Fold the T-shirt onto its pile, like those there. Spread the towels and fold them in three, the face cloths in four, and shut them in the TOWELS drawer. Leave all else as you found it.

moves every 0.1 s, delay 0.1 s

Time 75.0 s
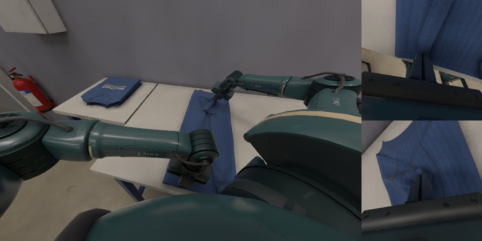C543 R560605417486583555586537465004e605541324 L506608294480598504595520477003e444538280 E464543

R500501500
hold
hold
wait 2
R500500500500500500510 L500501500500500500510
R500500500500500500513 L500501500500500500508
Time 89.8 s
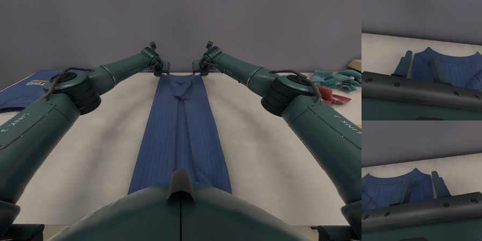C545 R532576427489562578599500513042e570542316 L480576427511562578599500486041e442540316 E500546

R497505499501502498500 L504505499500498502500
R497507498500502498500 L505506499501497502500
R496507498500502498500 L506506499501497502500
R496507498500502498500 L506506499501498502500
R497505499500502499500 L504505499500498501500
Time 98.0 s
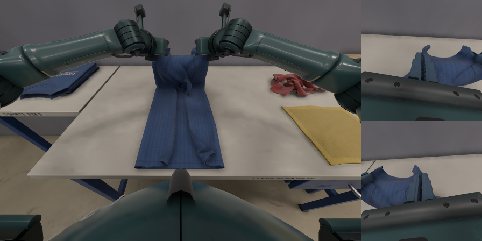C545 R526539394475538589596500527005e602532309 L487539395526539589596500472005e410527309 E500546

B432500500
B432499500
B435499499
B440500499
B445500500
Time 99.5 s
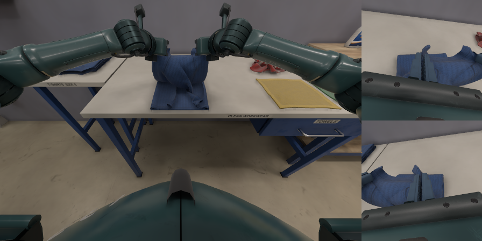C545 R526539394475538589596500527005e602532305 L486539395526539589596500472005e410527306 E500546

R500503497500499500500 L500503497500501500500
R499506493501498500500 L500506492501502500500
R499509488502498501500 L499509487502503499500
R499512485502497501500 L498512485502503499500
R499514483502496501500 L498515483502504499500
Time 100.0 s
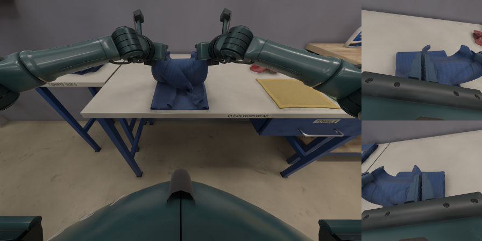C545 R525542390472537589595500530005e604533304 L486542391529537588595499469005e407529304 E500546

R499517482502496500500 L499517481502504500500
R499518482502496500500 L499518482502504500500
R499520482502496501500 L499520483502504500500
R500520484501497501500 L499521483502503499500e489511492
R500521485501497500500e509510492 L499521484501503499500e489511491
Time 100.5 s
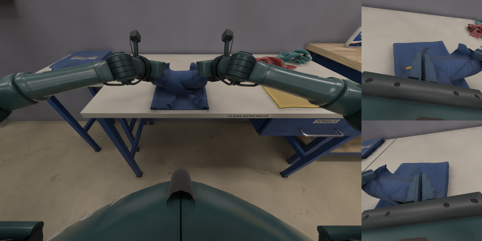C545 R524551381465533588593501537005e610541300 L486551381535533588593500463005e400536300 E500546

R501522486501497500500e508509492 L500521485500503500500e492513493
R500523486 L500522486500503500500e493515493
R500523487500498500500 L499524487501502500500e493513493
R500522488500498500500 L500523488501502500500e496517494
R500520491501498500500e502528491 L502520490e498534493
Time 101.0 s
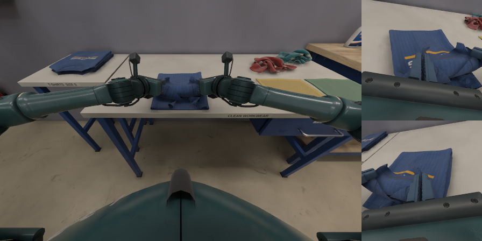C545 R524563373461532587591500541005e614547296 L486563374539531587591500459005e396543296 E500546

R499515493e496549488 L501515493500501500500e503555488
R499513494e489562484 L500514495500501500500e508563485
R501511496e485559482 L499512496e511556483
R503509498e486547483 L498509497e511543485
R503505499e492525490 L498505498e506522491
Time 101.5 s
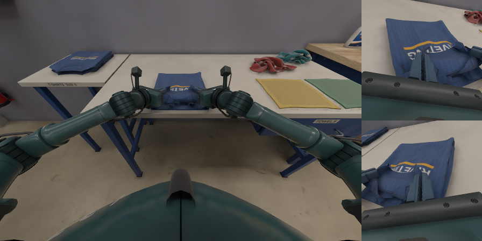C545 R524571370460532586591500542005e611571289 L486571370541531586590500457005e399569289 E500546

hold
L500500500
hold
hold
R500494501 L500494501
R500487501 L500487502499499501500
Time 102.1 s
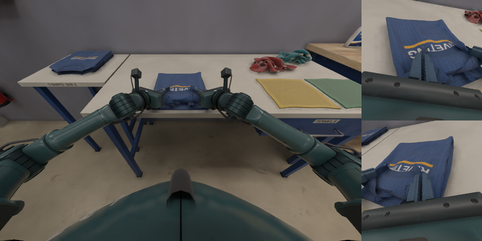C545 R525572370460531586591500542005e609577287 L486572370540531586591500458005e400575287 E500546

R500479503499501499500 L499479503
R500473504498501499500 L499473504499499501500
R500467506498501499500 L500468506498498501500
R501465508498502499500 L500465508497498501500
R501464510498502499500 L500463509498498501500
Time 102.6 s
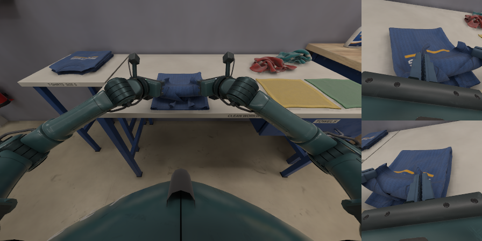C545 R524560372462533586591500540005e607572293 L486560372538533586592500460005e402569293 E500546

R500465510498501499500 L499465511498498501500e508475517
R500465512498501499500 L500465512498499502500
R500466513498501499500e491473516 L500465513498499502500
R500466514498501499500e490473515 L500466515498499501500
R501467516498501499500 L500467516498499501500
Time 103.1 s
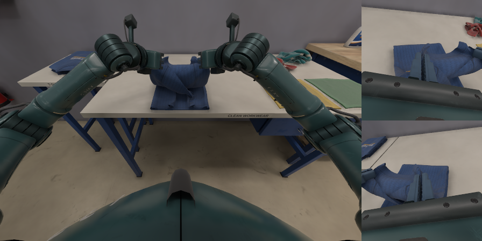C545 R524541378465538586593501538005e601559302 L486541378534538586593500463005e408556302 E500546

R500467519498501499500 L499467519498499501500
R500469520498501499500 L500469520498499501500
R500469521499501499500 L500469522
R501471522499501499500 L500471523499499501500
R501474522499501499500 L499474522499499501500
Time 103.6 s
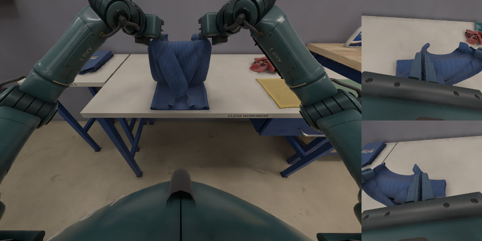C545 R524524388467541585593500536005e593546309 L486524389533542585593500464005e416544309 E500546

R500477521499501499500 L499477520499499500500
R500482517 L499482517499499500500
R500488512 L500488512
R501494506500500500500 L500494506
hold
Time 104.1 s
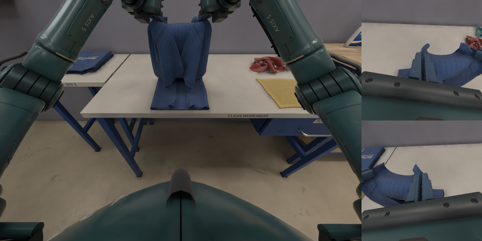C545 R524513398469544584594500535005e586536313 L486513398531544584594500466005e424534312 E500546

hold
R500500500
hold
hold
hold
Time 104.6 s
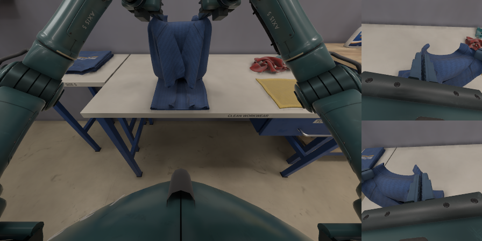C545 R524512398469544584594500535005e585536313 L486512399531544584594500466005e424534312 E500546

B502500500
B509500500
B521500500
B535500500
B547500500
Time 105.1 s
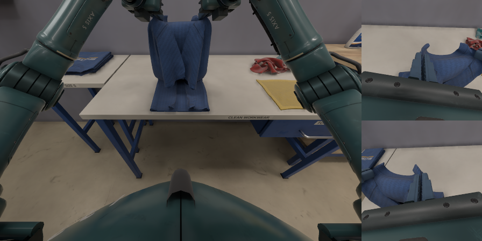C545 R524512398469543585594500535005e585536313 L486512399531543585594500466005e424534313 E500546

B556500500
B561501500
B562501500
B559500499
B551500499
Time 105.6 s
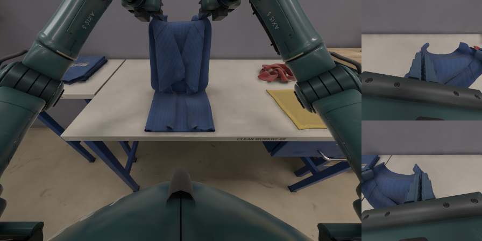C545 R524512398469544584594500535005e585536313 L486512399531544584594500466005e424534312 E500546

B541500500
B529500500
B515500500
hold
hold
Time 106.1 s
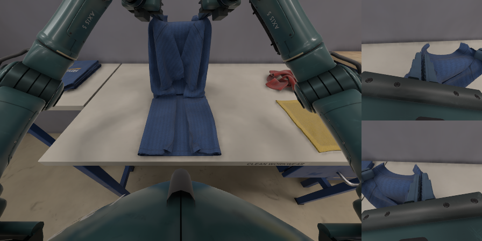C545 R524513398469544584594500535005e585536312 L486513399531544584594500466005e424534312 E500546

hold
hold
hold
hold
hold
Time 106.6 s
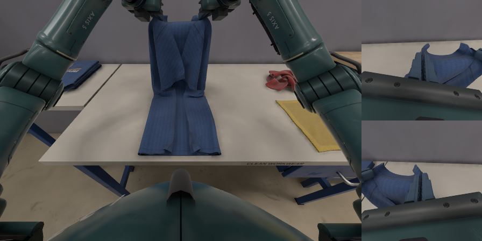C545 R524512398469544584594500535005e585536313 L486512399531544584594500466005e424534312 E500546

R500500500 L500500500
hold
hold
R500500505 L500500505
R500500511499501500500 L500500511499499501500
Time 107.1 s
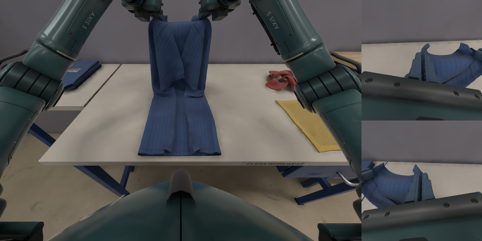C545 R524512398469544584594500535005e585536313 L486512399531544584594500466005e424534312 E500546

R500500520497502499500 L500500520497498501500
R501499527497502498500 L500500527497498501500
R500505529496502498500 L500505528496498502500
R500514526496502499500 L500514525496499502500
R500525517497501499500 L500525516497499501500
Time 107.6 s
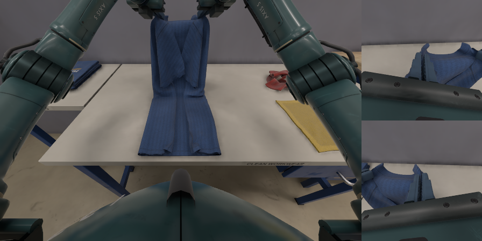C545 R525513409472549583595500532005e577530315 L486513410528549583595500468005e433529314 E500546

R501535508498500499500 L500535508498499501500
R501540503498500499500 L499539502498500501500
R501539499498500499500 L500539499
R500527486498500499500 L500527487498501501500
R501512470498499499500 L499512471497501501500
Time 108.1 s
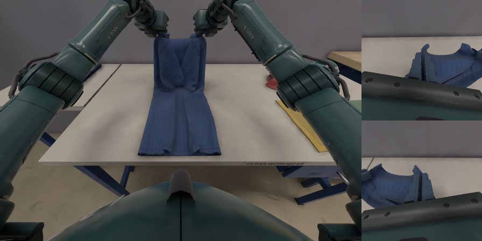C545 R525531414474553581595500531005e577538315 L486531414526553581595500469005e433536315 E500546

R500501460498499499500 L499500460
R500499458497499499500 L499500458498501501500
R501501459497498499500 L500500458498502501500
R501500459 L500500459498502501500
R501500459498499499500 L499500459497501501500
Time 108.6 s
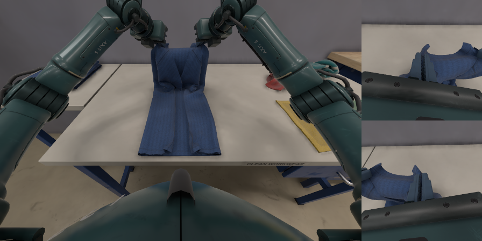C545 R525534395473556579594500533005e589544311 L486534395527555579594500467005e421542311 E500546

R500501459498499499500 L499501459497501501500
R500506460497498499500 L499505460498502501500
R501511460e511512493 L500511461498502501500
R501516462498499499500e512513492 L500517463497501501500
R501521465498499499500 L499521465497501501500
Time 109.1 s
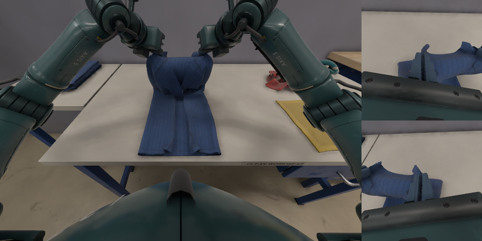C545 R525536373471558576594500535005e597548308 L486536374529558576594500465005e412545307 E500546

R501525467497498499500 L499524466
R500526468 L500526468498501501500
R500528469498499499500 L499528469497502501500
R501529470497499498500 L499529470497502501500
R501531472497498498500 L499530472498502501500
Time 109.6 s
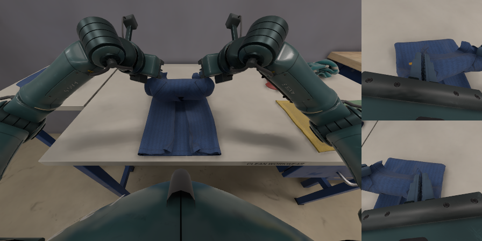C545 R524549355470560574593500537005e603556302 L486549356530561574593500463005e405552302 E500546

R501532475498498499500 L500531475498502501500
R500532478498498499500 L500532478498502501500
R501529482 L499530481498502501500
R501525486499499499500 L499525486
R501519490499499499500 L500519490499501501500
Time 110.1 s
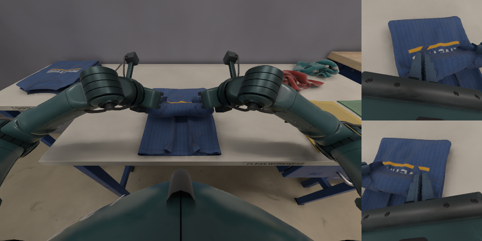C545 R524565343469563571592500540005e608564296 L486565343531563571592500460005e400561295 E500546

R500512494 L500511495
L499504498
hold
hold
hold
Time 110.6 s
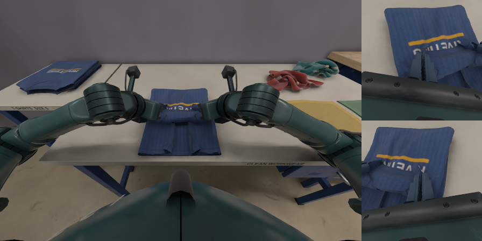C545 R524571339469564570591500540005e609567293 L486571340531564570591500459005e399563293 E500546

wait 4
R501499501500500500510 L500499501500500501510
R501499501500500500511
hold
R501499500500499499513 L499500500500500500514
R502499499 L499499499
R503496497499500500513 L498497497499500500514
